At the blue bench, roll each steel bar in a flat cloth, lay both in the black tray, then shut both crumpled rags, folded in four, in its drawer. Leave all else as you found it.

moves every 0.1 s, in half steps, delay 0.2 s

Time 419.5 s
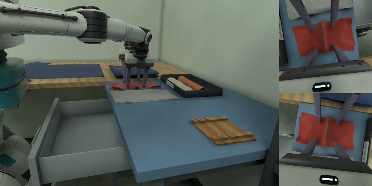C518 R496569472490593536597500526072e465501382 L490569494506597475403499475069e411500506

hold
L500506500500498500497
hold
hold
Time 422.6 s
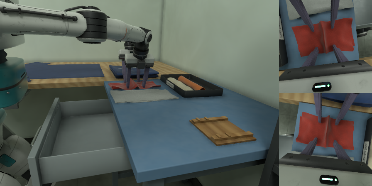C518 R496569472490593536597500526064e465501383 L490569494506597475403500474064e411500506

hold
R500506500498500501495 L498506501500500500495
hold
L500506500498500501497
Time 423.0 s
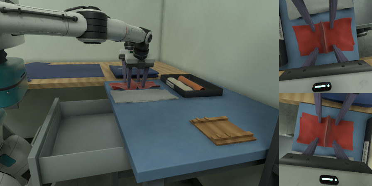C518 R496569472490593536597501526059e465501383 L490569494507597475403500474059e411500507

L500506500499500503490
hold
L498506501500500500509
R500506500500500500494 L498506501500500500503
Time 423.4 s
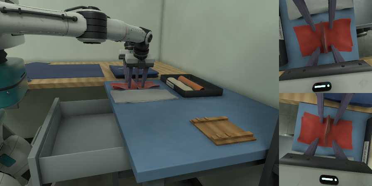C518 R496569472490593536597501526059e465501383 L490569494506597475403500474049e411500506

hold
R500506500498500501492 L500506500
hold
hold
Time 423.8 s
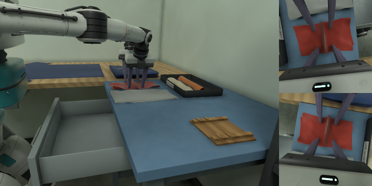C518 R496569472490593536597500526051e465501383 L490569494507597475403500475057e411500507

hold
R500506500500500500495 L500506500498500501494
hold
L500506500501500502497
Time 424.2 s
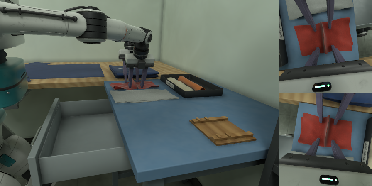C518 R496569472490593536597500526046e465501383 L490569494507596475403500475047e411500506

hold
hold
hold
R497506499500500500494 L500506500498500501497
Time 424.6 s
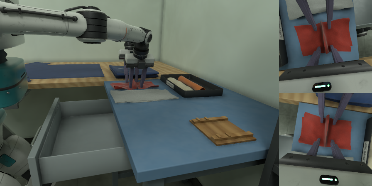C518 R496569472490593536597500526046e465501383 L490569494506597475403500475044e411500506

L498506501498500501497
R500506500498500501494
hold
hold
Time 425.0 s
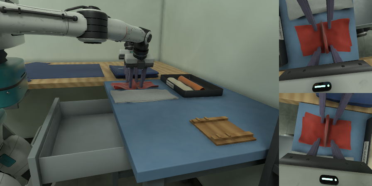C518 R495569472490593536597500526046e465501383 L490569494506596474403500475041e411500506

hold
R500506500501500502493 L500506500501500502492
hold
hold
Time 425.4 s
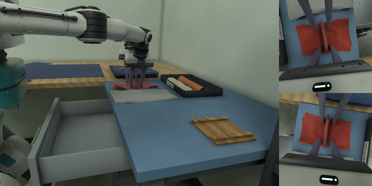C518 R496569472490593536597500526034e465501383 L490569494506597475403500475033e411500506

hold
R499506498498500501494 L500506500500500500494
L500504500
R500504500498500501493 L498504501500500500494
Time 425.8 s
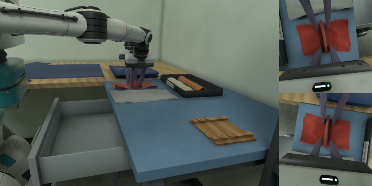C518 R496569472490592537597501526028e465501383 L490569494506597475403500475027e411500506

L498502501
R500502500 L500500500
hold
R500502500500500500490 L500500500498498501490
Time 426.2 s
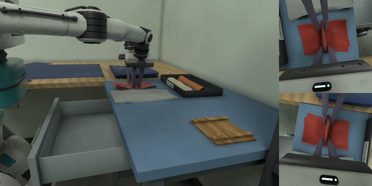C518 R496569472489593536597501526021e465501383 L490569494506597475403500475021e411500507

L500500500498498501490
R500502500500500500497 L500502500500500500497
hold
hold
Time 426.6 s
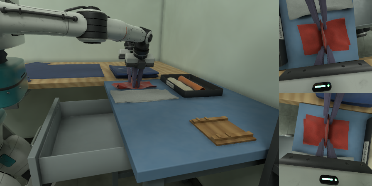C518 R496568472489593536597501526008e465500383 L490569494506597475403499474012e411500506

L500502500500500500507
hold
hold
L500500500500500500495
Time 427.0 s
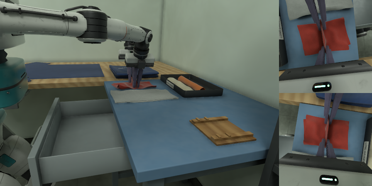C518 R496568472489593536597501526008e465500383 L490569494506597475403500474009e411500507

hold
hold
hold
hold
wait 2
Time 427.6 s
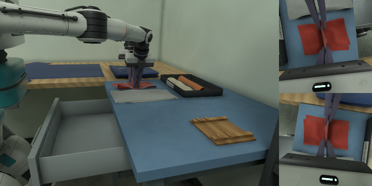C518 R496568472489593536597501526008e465500383 L490569494506597475403500474005e410500507

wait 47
R500494500 L501492502
R500484500 L501482502
R500476500 L502474499
R500472500499500498495 L499472498
R500466500 L499468498
R500464500 L500466500
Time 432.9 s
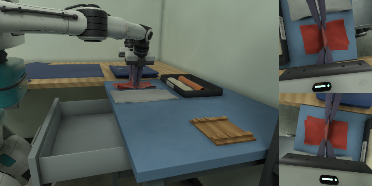C518 R496565472489593536597501526006e465498383 L490565494506597475403500474005e410498507

R500466500 L500464500
R500466500502500499500 L500466500
R500464500 L500464500
R501462497 L499464498
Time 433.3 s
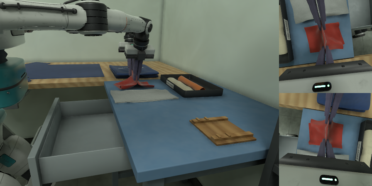C518 R496557472490593536597500526004e466494382 L490557494507597475403500474005e410494507

R499462498 L499462498
R496462498 L497462499
R495460496 L496462498
R495462496 L495462496
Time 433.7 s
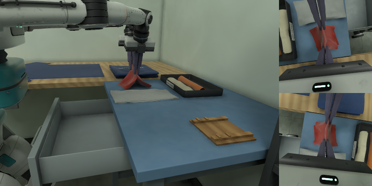C518 R495549472491593536597500526004e466490381 L490549493506597475403500474005e410490506

R495464496 L494464494
R493466493 L493466493
R484466484 L483466485
R476466475 L474468476
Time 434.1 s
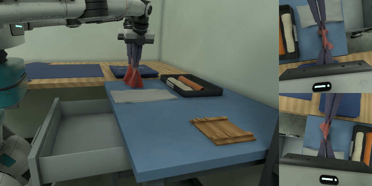C518 R494541471491593536597500526004e466485380 L488541493507597475403500474005e410487507

R467472465 L467472465
R461480456 L461480456e470484523
R458490449 L459488450
R460498445 L460498445
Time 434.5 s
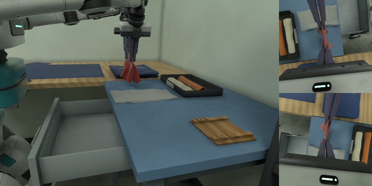C518 R488534465491593537597499525004e471481368 L482535486507597475403500474005e404483511

R460504440e515488429 L461502439
R460504433 L461504435
R460504430 L460504433
R461506432 L461504435
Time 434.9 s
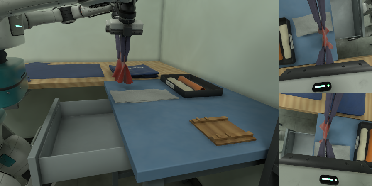C518 R480534452491593537597499525004e474478351 L474534474507597475403500474005e399483515

R464508440 L464506440
R469510446 L469510446
R471520454 L469518454
R473530460 L470530460
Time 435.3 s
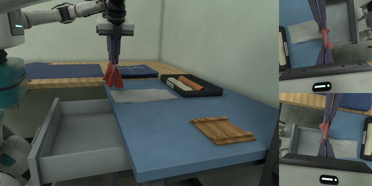C518 R471535439491593537597499525004e475478337 L466535460507597475403500474005e398483516

R474542465 L474544465
R476550468 L476550468
R479548473 L480548475
R484538480 L485538481
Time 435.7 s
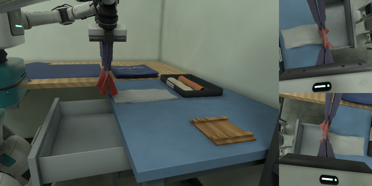C518 R465542430491593537597499526004e475482330 L460543452506597475403500474005e398486516

R491522490 L491520490
L498506497
hold
hold
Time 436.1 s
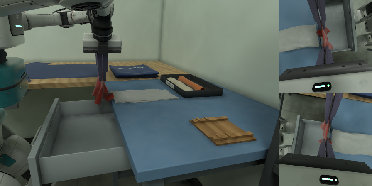C518 R463549426491593536597500526004e475484327 L457549448506597475403500474005e398488517

hold
hold
hold
hold
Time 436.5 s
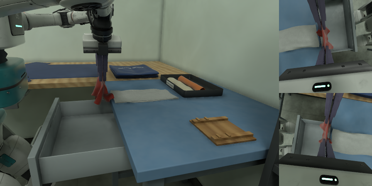C518 R463549426491593536597500526004e475484327 L457549448506597475403500474005e398488517

hold
hold
hold
hold
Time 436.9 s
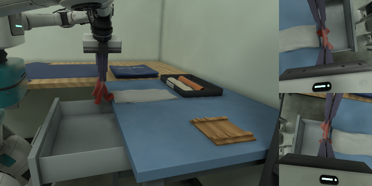C518 R463549426491593536597500526004e475484327 L457549448506597475403500474005e398488517

hold
R500504500 L500504500501500497500
R499520498502500492500e498496497 L499520498503500491500e490500509
R498540497503500483500 L496538498505500482500e482506512
R495550496507500478500 L496548498504500478500
R495554496507500478500 L496554498504500478500
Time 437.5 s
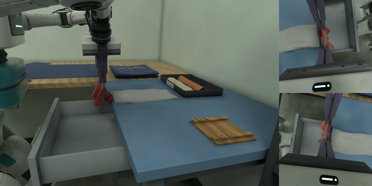C518 R463554426496593537596493526004e475484327 L457554448513596477404507474005e396489518

R502550499507500478500 L501552497505500479500
R506546501505500479500 L506546501505500479500
R507544503504500481500 L508542502505500479500
R507542503505500482500 L508540502505500482500
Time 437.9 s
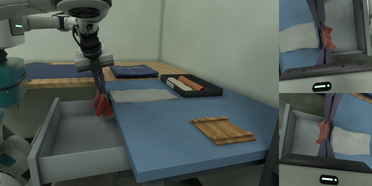C518 R463565426511590542594477525004e476488327 L457565448528594481406523475005e393494520

R508536502504500485500 L508536502503500486500
R506532501503500491500 L506532501502500492500
R496526498e502512506 L494526499501500494500
R485520496 L485522496
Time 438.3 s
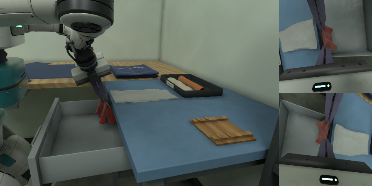C518 R464573426520587544591467524004e477493329 L458573448538591483409533476005e392499521

R477518494 L477518494e493502504
R470518491 L470516491e493502504
R464518490 L464518490
R462520490 L460520491
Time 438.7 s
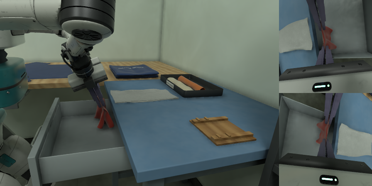C518 R459577425521587545591466524004e477496331 L454577447539591483409535476005e390501522

R463518491 L463518491
R467516491 L467516491
R481510493 L481508493
hold
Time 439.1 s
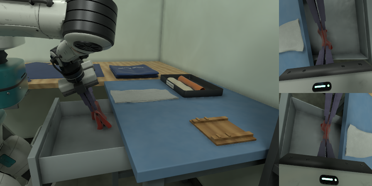C518 R451581423521587545591466524004e477501333 L446581445539591483409534476005e388504522

hold
L501500502
hold
L500500500
R494498499 L496498498
R489496498 L491496497
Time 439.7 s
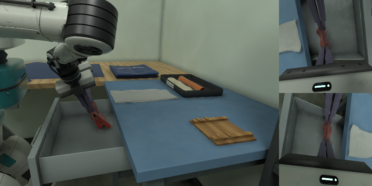C518 R451581423521587545591466524004e477502333 L445582445539591483409534476005e388505522

R485494496 L485496496
R482496495 L481496496
R477502494e500502514 L477502494
R474506493 L473506492499500503500
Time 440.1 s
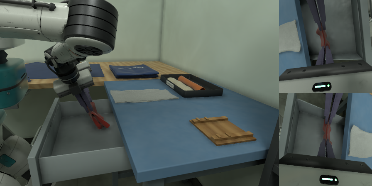C518 R448581422521587544591466524004e477502334 L442581444539591483409534476005e387505523

R473508492498500501500 L474508493
R477508494499500503500 L477510494499500503500
R486506497 L486506497
L494502499
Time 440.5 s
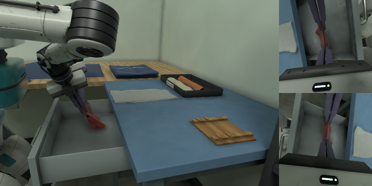C518 R443582421520587544591467524004e477504336 L437582442537591483409533476005e386506523

hold
hold
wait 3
R491514497498500501500 L491514497
R479528495499500503500 L481528493499500503500
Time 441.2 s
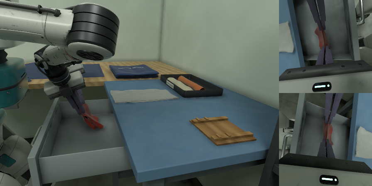C518 R442582420519588544591467524004e477504336 L436583442537591483409532476005e386506523

R474534493499500503500 L476534492498500504500
R476534492499500506500 L477534494498500504500
R479532495499500506500 L479532495499500506500
R485528496499500506500e498514504 L483526497499500506500e502508496
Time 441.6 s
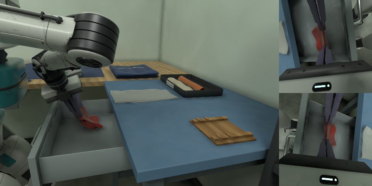C518 R437588419517588543592470525004e476511338 L432588441535592482408530475005e385511523

R488524496499500506500 L486524497499500506500
R489520498499500506500 L489522498499500506500
R491518497498500504500 L491518497
R493514497 L493512497499500503500
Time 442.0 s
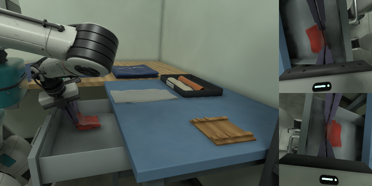C518 R434594418514589543593474525004e476514338 L428594440531593482407526475005e386513522

L497506499
hold
R500500500501500502500
hold
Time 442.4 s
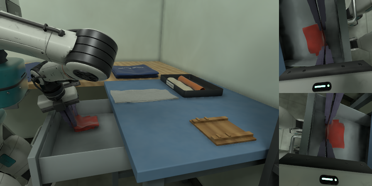C518 R433596418513590542594475525004e475515339 L427597440529594481406524475005e386514522

hold
R506488501499500496500 L506490501501500497500
R510478501500500493500 L510478501501500494500
R513470501502500492500 L513470501502500492500
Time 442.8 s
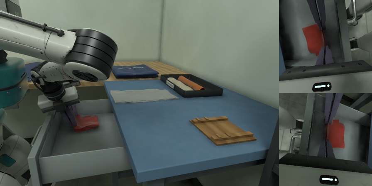C518 R433596418512590542594476525004e476515338 L427596440529594481406525475005e386514522

R516468502503500491500 L516468502502500489500
R521468503503500491500 L521468503502500489500
R525470505502500489500 L524468503503500491500
R528472505502500489500 L528472505503500491500
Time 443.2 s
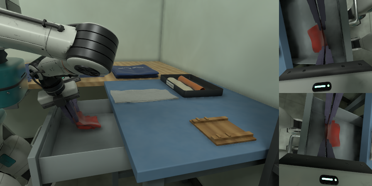C518 R436590418518588544592469525004e476511338 L430590440536592482408531476005e386512522

R528476505503500491500e503474498 L531476506503500491500
R532482508503500493500e503474493 L532482508502500492500
R533490509501500494500 L532488508501500494500
R530494509501500494500 L530492509501500494500e506488498
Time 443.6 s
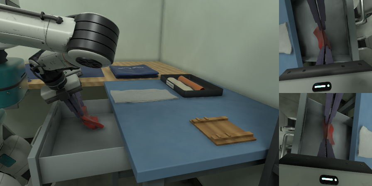C518 R442584419524586546589462524004e477506337 L436584441542590484410537476004e387509522

R525494505 L523494506501500494500
R515496504501500497500 L514498503
L506500501
R500500500
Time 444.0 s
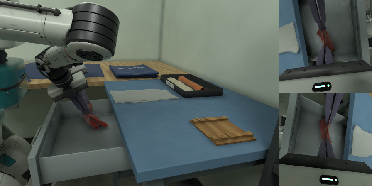C518 R448583421526585546588460524004e477504335 L442583443545588485412541476004e388508522

hold
hold
hold
R500484500501500497500 L500482500502500499500
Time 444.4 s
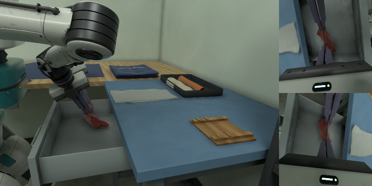C518 R448582421527585546588459524004e477504335 L442583443545588485412541476004e388508522

R501466502 L500466500501500497500
R503460501502500496500 L501460502501500494500
R506464501501500494500 L507464503501500494500
R518472505501500494500 L519472504501500494500
